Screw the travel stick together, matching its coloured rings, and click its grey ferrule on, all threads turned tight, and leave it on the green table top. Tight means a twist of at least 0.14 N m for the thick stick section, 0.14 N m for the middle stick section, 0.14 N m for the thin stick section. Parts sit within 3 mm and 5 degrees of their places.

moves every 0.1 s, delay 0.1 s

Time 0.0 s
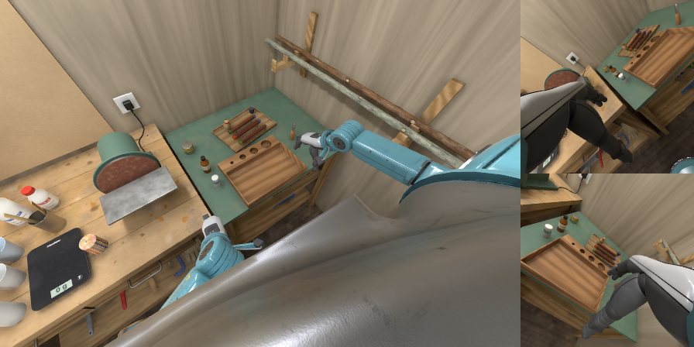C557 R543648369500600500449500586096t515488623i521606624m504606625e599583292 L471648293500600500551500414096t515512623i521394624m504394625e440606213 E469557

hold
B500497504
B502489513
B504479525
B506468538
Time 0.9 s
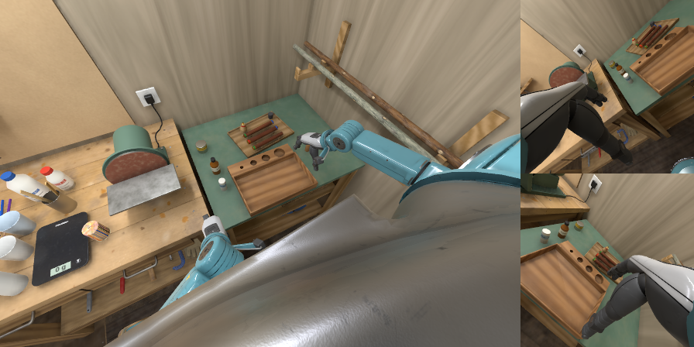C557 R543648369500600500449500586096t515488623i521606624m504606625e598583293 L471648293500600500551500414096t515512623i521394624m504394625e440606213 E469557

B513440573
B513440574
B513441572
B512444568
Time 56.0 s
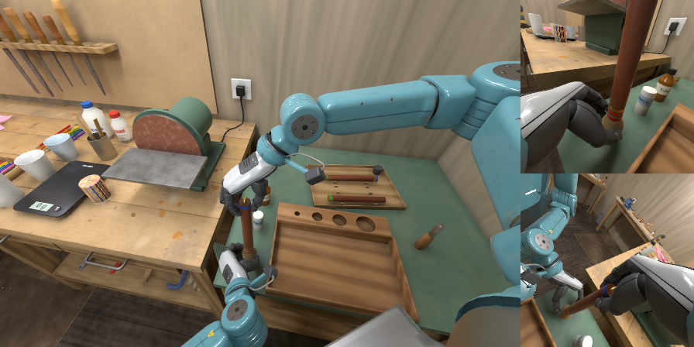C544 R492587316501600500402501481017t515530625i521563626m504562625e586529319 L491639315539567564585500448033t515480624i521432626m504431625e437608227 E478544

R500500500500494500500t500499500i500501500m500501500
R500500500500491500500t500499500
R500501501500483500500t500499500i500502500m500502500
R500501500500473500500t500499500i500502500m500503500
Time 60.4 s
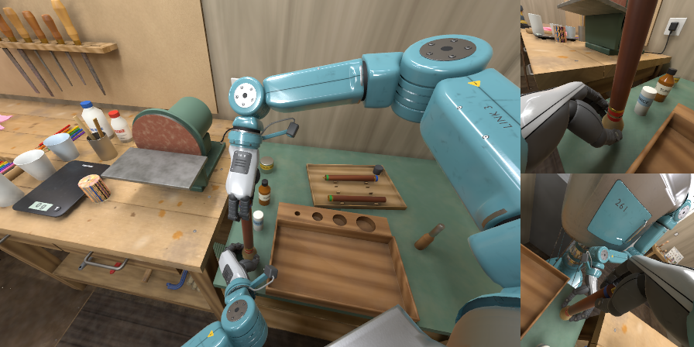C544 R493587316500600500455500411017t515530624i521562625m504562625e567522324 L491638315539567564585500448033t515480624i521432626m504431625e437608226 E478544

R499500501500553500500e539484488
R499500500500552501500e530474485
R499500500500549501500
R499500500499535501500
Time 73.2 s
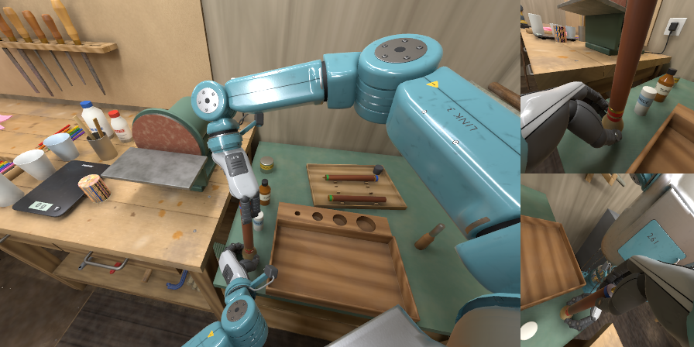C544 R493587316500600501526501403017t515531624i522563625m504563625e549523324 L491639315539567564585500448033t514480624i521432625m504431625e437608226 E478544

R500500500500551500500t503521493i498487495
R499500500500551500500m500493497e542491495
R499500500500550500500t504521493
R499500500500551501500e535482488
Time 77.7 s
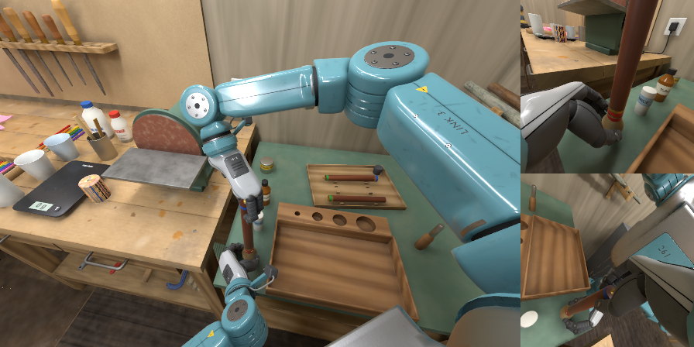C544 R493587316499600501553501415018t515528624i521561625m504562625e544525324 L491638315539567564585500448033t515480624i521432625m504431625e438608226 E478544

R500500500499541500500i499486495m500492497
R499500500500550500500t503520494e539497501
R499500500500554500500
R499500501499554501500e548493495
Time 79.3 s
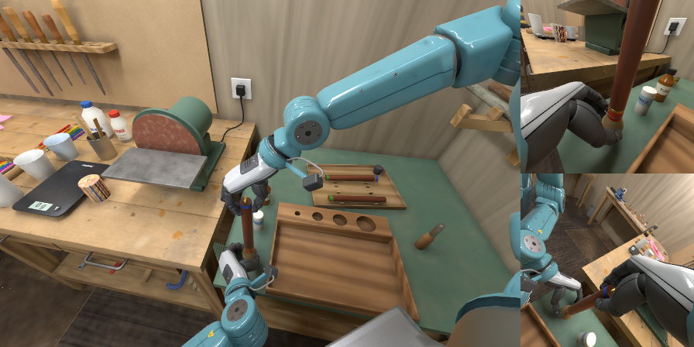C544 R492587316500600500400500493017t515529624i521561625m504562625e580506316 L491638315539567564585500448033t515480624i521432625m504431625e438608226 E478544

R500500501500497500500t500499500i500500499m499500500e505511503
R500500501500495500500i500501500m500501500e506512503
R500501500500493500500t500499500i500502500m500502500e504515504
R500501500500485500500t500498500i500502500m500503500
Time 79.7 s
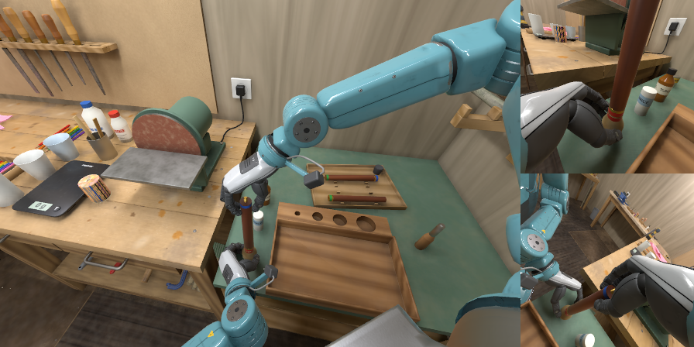C544 R492587316500600500401500486021t515527624i521563626m503563626e582512317 L491638315539567564585500448033t515480624i521432625m504431625e438608226 E478544

R500500501500475500500t500496500i500505500m500505500
R500500501500462500500t500492500i500510500m500508500
R500500500500450500500t500495500i500508500m501507500
R500500500500444501500t500499500i500504500
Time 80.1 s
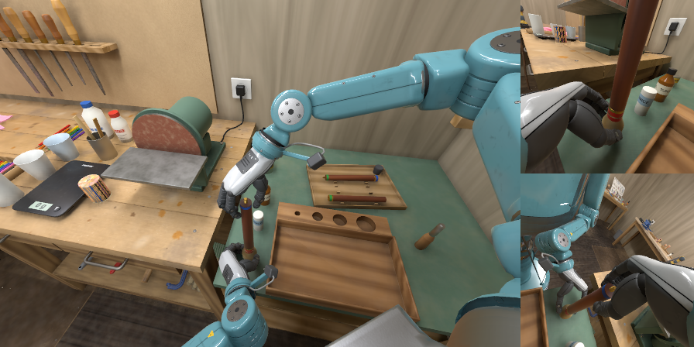C544 R492587316501600500421501439036t515520624i521572626m504571626e577524322 L491638315539567564585500448033t515480624i521432625m504431625e437608226 E478544

R500500500500443501500t500501500
R501501500500443500500e450510509
R501501500501443500500
R500500501501443500500e448498501
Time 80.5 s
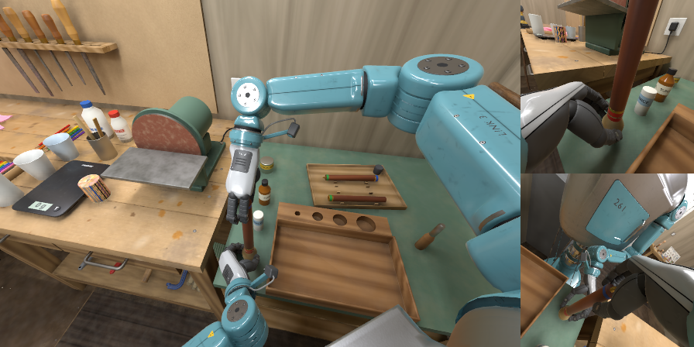C544 R493587316499600499482499402036t515521624i521572626m504572626e564529325 L491638315539567564585500448033t515480624i521432625m504431625e438608226 E478544

R500500501501443499500e450493497
R501500501502443499500e457493495
R501501502502444500500e463488493
R500501502501452499500e473484492
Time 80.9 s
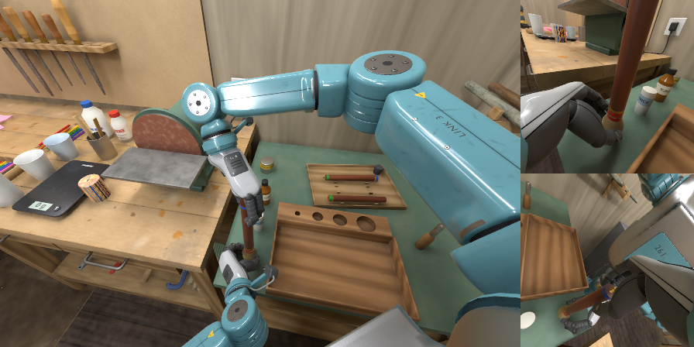C544 R493587316499600499561500421036t515521624i521572626m504572626e544528324 L491638315539567564585500448033t515480624i521432625m504432625e438608226 E478544

R500500502501464499500
R500500501501479500500
hold
hold
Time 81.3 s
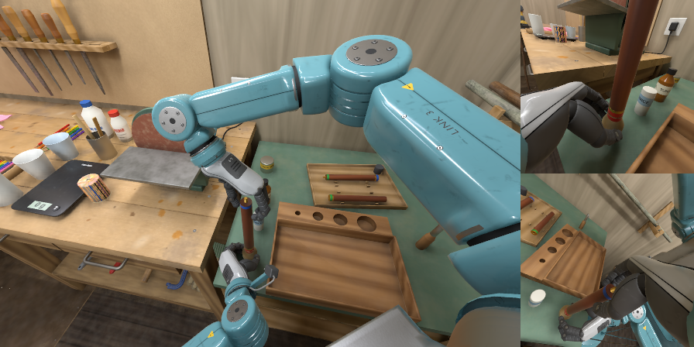C544 R493586316500600500590500455036t515521624i521572626m504572626e536523322 L491638315539567564585500448033t515480624i521432625m504432625e438608226 E478544

Lt499471492
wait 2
R501500500500501500500t500505500i500495500m500495500
R501501500500502499500i500494500
Rt500505500i500494500m500494500
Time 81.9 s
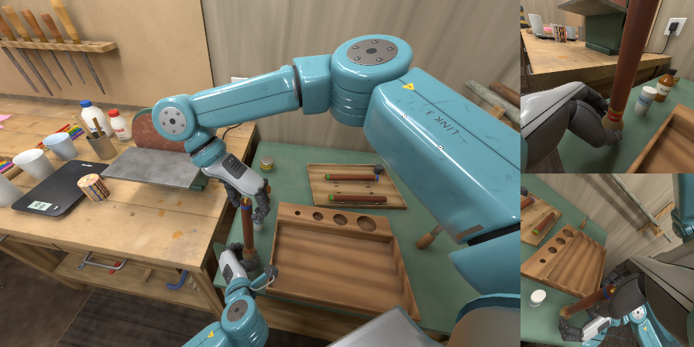C544 R493586316500600500589500454029t515525624i521568626m504569626e536523322 L491638315539567564585500448033t515480624i521432625m504432625e438608226 E478544

R500500501500501500500t500504500i500494500m500494500
R500500501t500504500i500494500m500494500
R500500500500501500500t500504500i500494500m500494500
R500500500500501500500t500501499i500498499m500499499
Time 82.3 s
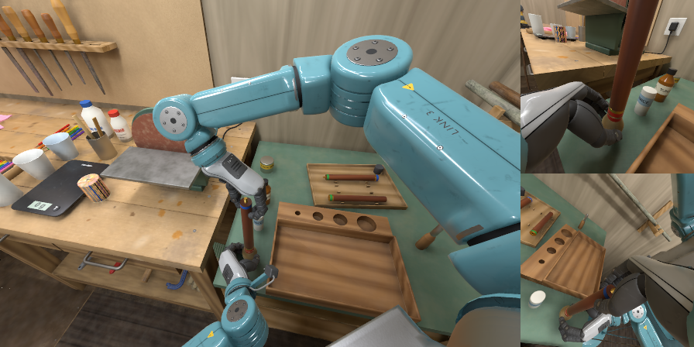C544 R493586316500600500588500453020t515528625i522563626m504563626e536523322 L491638315539567564585500448033t515480624i521432625m504432625e438608226 E478544

R500500500500502500500t500509498i499495498m500498499
R500501500500505500500t501517495i499490496m500496497e502499500
R499500500500509500500t502521493i499487495m500493497e501499500
R500500500500519500500
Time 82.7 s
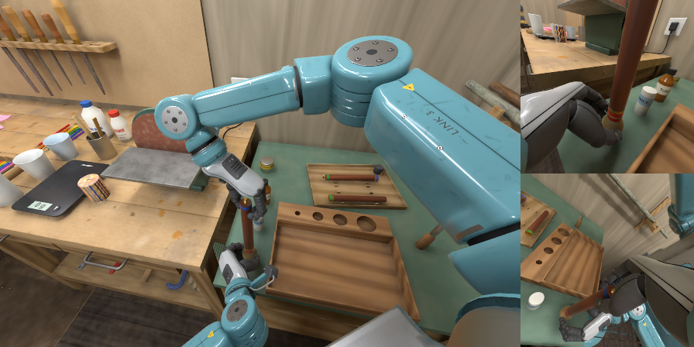C544 R493587316500600500584500446017t515530624i521561625m504563625e537524322 L491638315539567564585500448033t515480624i521432625m504431625e437608226 E478544

R500500500500529500500t503520494i499487496m500492497e514501503
R500500500500540500500
R500500500500548500500e530501505
R500500500499551501500
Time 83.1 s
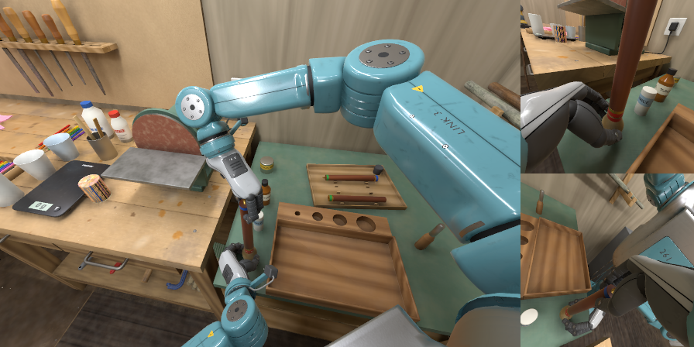C544 R493587316501600500552500415017t515530624i521561625m503563625e542525324 L491638315539567564585500448033t515480624i521432625m504431625e438608226 E478544

R500500500500552501500e542498503
R499500500500552500500
R499500500500552500500e545494497
R499500500500552500500
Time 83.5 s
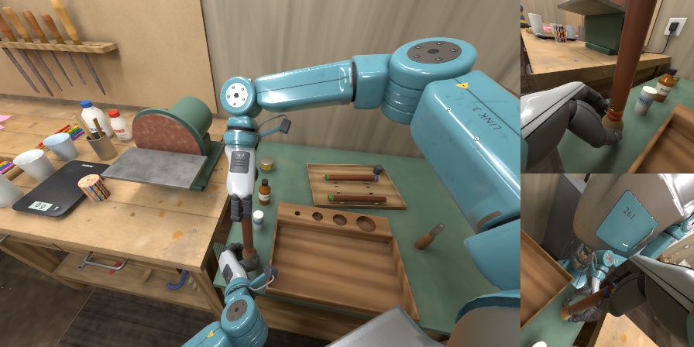C544 R493587316500600500478500402017t515530624i521561625m503562625e558524325 L491638315539567564585500448033t515480624i521432625m504431625e437608226 E478544

R500500500500550501500e541489491 Le501500499
R499500500499541501500
R499500501499530501500
R499500501500516500500
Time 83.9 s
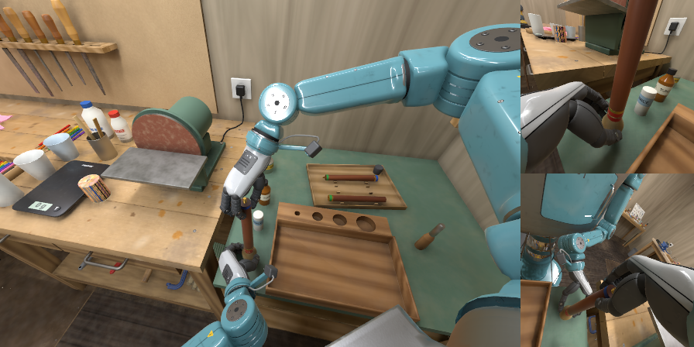C544 R493587316500600500423500436017t515530624i521561625m503562625e575520322 L491638315539567564585500448033t515480624i521432625m504431625e437608226 E478544

R499500501500505500500
R499500500
hold
Rt502515495i499490496m501495498
R500500501500499500500t500505499i500497499m500498499
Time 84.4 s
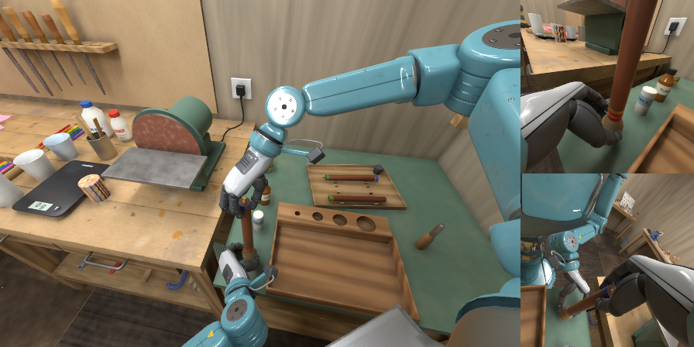C544 R492587316500600500418500443017t515530624i521561625m503562625e578519321 L491638315539567564585500448033t515480624i521432625m504431625e438608226 E478544

R500500501500497500500t500499500i500501500m500501500
R500500500500495500500t500499500i500501500m500501500
R500500500500491500500t500499500i500502500m500502500
R500500501501482500500t500498500i500502500m500503500e487503504
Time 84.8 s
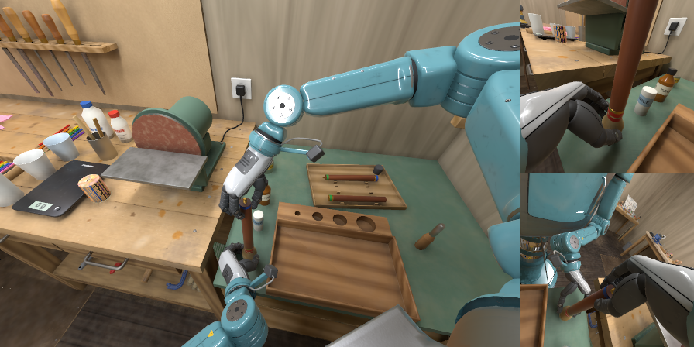C544 R492587316500600500422500437021t515527624i521564626m504564625e576520321 L491638315539567564585500448033t515480624i521432625m504431625e438608226 E478544

R500501501500473500500t500495500i500507500m500506500
R500500500500466500500t500492500i500510500m500507500
R500500500500462500500t500495500i500507500e467507507
R500500500500460500500t500499500i500503500
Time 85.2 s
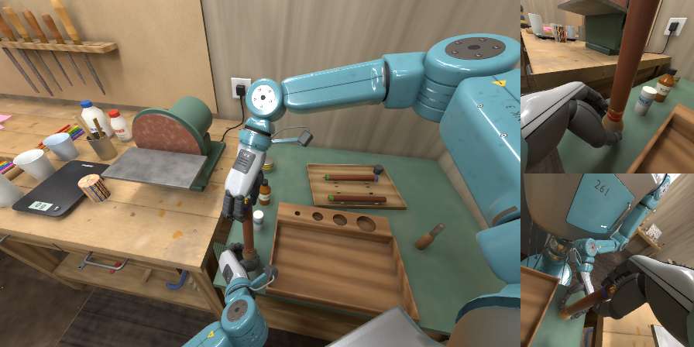C544 R493587316500600500453500412035t515521624i521572626m504570625e570523323 L491638315539567564585500448033t515480624i521432625m504432625e438608226 E478544

R500500500500460500500
R500501500500467500500i500499500e472502501
R501501501501477500500
R501500501501488499500
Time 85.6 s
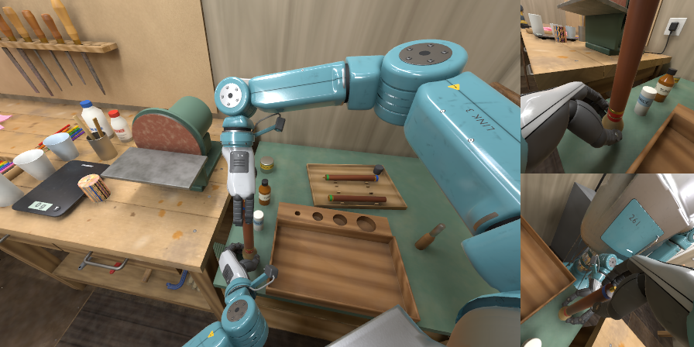C544 R493587316499600499503499400036t515521624i521572626m504572625e556525325 L491638315539567564585500448033t515480624i521432625m504432625e438608226 E478544

R500500500500496499500
hold
hold
hold
R501501500501501501500t500505500i500494500m501495500
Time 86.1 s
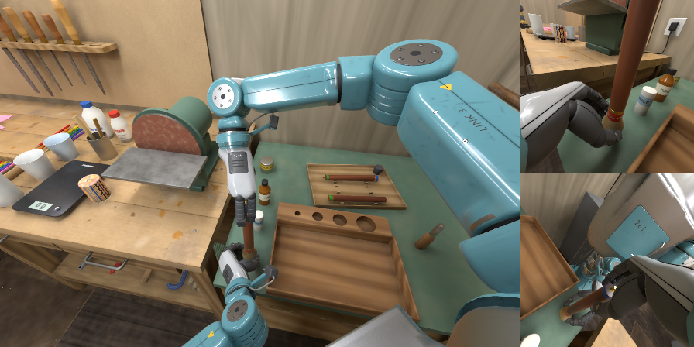C544 R493587316500600500510500401035t515522624i521572626m504572625e553525325 L491638315539567564585500448033t515480624i521432625m504432625e438608226 E478544

R502501499
R502500500500501500500t500505500i500494500m500495500
R500500500500501500500t500504500i500494500m500495500
R500500500500501500500t500504500i500494500m500495500
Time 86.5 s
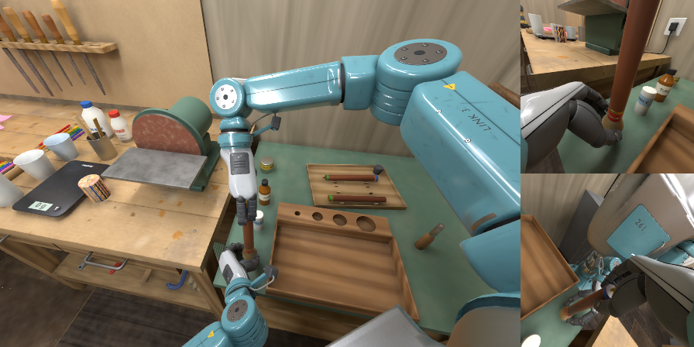C544 R493587316499600500509501400024t516527624i521565626m504566625e554525325 L491638315539567564585500448033t515480624i521432625m504432625e438608226 E478544

R500500500500501500500t500502500i500494500m500495500
R500500501500501500500t500499500i500499500m500495500
R500501501500502500500m500497500
R500501500500505500500t500511498i499493498m500499499
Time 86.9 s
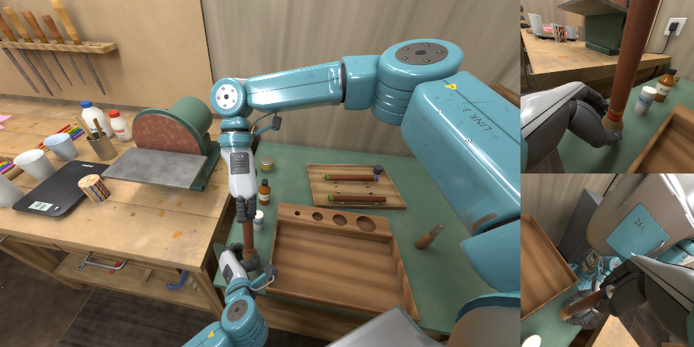C544 R493587316499600501507501400021t515526625i522562626m504561626e555525325 L491638315539567564585500448033t515480624i521432625m504432625e438608226 E478544

R500501500500509500500t501518495i499489496m500497498
R500500500500519500500t501518495i499488496m500496498
R499500500500529500500t502517495m500495498e525495498
R499500500500539500500t503517495i499488496
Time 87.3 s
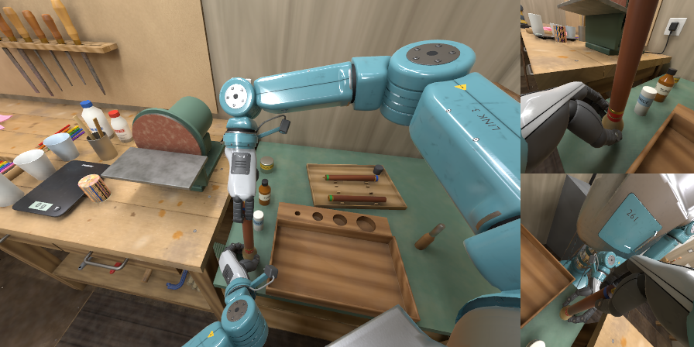C544 R493587315500600501480501402017t514529624i521561626m504562625e561524325 L491638315539567564585500448033t515480624i521432625m504431625e438608226 E478544

R499500501500546500500m501494497e539491493 Le500500500
R500500501500549501500t504518495i499487496
R499500501500550501500t504520493i499486495m500493497e535484488
R499500500499549501500t504522493i499485495e526475486
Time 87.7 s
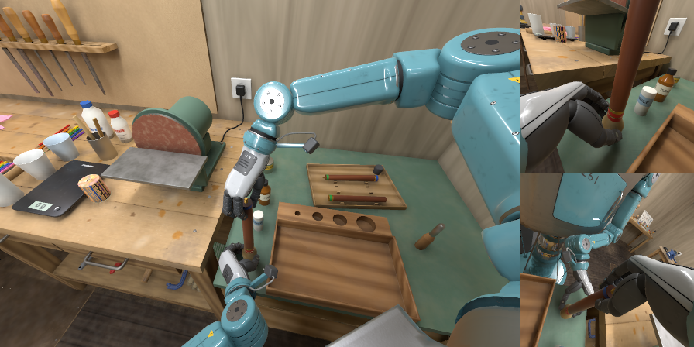C544 R493588316500600502421501438017t515529624i521561626m504561625e577520321 L491638315539567564585500448033t515480624i521432625m504431625e437608226 E478544

R499500500499546500500
R499500501499539500500
R499500501500530501500e496470489
R499500500500518501500
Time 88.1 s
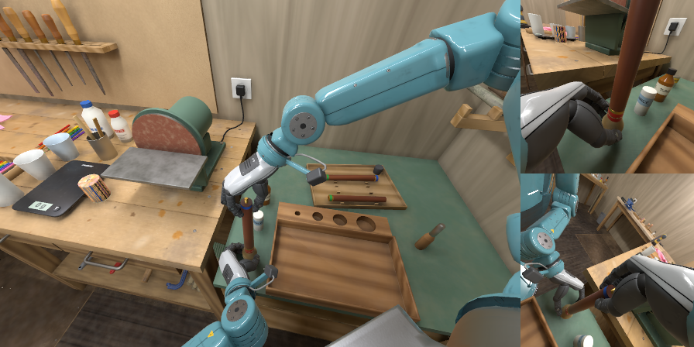C544 R493588316500600501400500490017t515529624i521561626m503561625e579506315 L491638315539567564585500448033t515480624i521432625m504432625e438608226 E478544

hold
hold
hold
hold
R500500501500499499500t503519494i499487495m501494498e503506502
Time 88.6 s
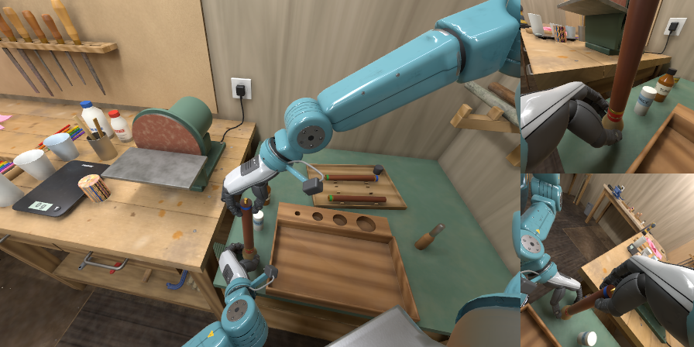C544 R492588316500600500400500496017t515529624i521561626m503561625e578504315 L491638315539567564585500448033t515480624i521432625m504431625e438608226 E478544

R500500501500497500500t501508498i500494498m500498499e506511503
R500500501500495500500t500499500i500501500m500501500e507514504
R500500500500492500500e506518505
R500500500500483500500t500499500i500502500m500502500
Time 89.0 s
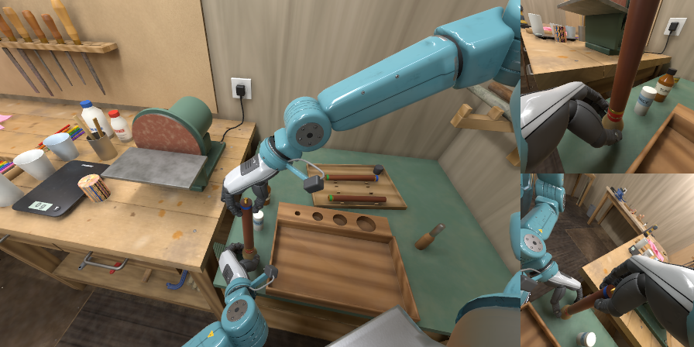C544 R492587316500600500400500492019t515528625i522562626m503562625e580507316 L491638315539567564585500448033t515480624i521432625m504432625e438608226 E478544

R500500501500473500500t500498500i500502500m500502500
R501501501500461499500t500496500i500504500m500505500
R501501501500452499500t500492499i499510499m500509500e477528514
R500500501499446500500t500495500i499508499e464520514
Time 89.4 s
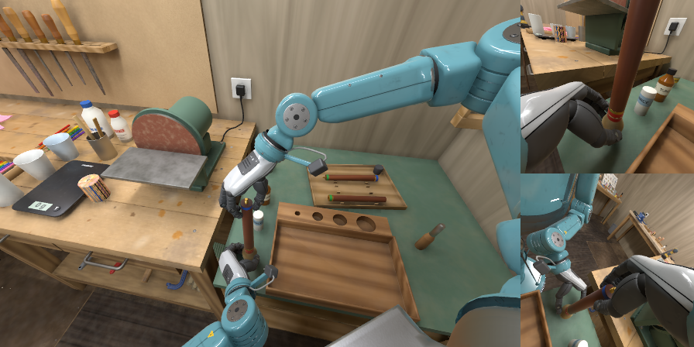C544 R493587316501600501410501456025t515525625i522565626m503565625e580519320 L491638315539567564585500448033t515480624i521432625m504432625e437608226 E478544

R499500500500443500500t500499500
R500500500500441500500i500501500e450509509
R500501500500441500500m501500500
R500500501500442500500e450501501
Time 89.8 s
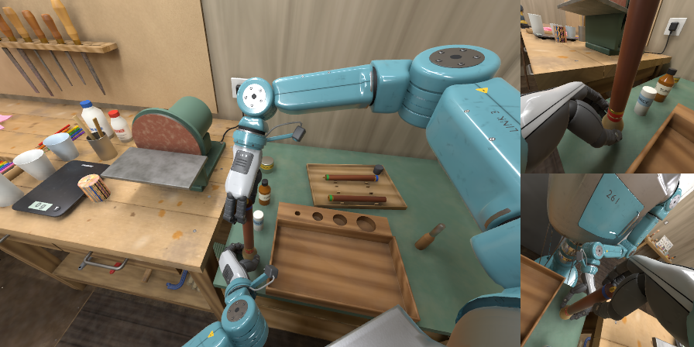C544 R493587316500600500471500404036t515521624i521573625m503572625e563526325 L491638315539567564585500448033t515480624i521432625m504432625e438608226 E478544

R501501501501443500500e453493497
R501500501502451499500
R501500501501463499500
R500500501501479500500
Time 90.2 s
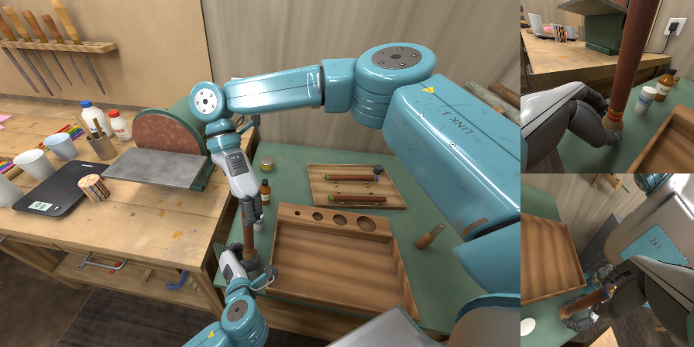C544 R493587316499600500548500412036t515521624i521573625m504572625e545526324 L491638315539567564585500448033t515480624i521432625m504432625e438608226 E478544

R500501501501492500500
hold
hold
hold
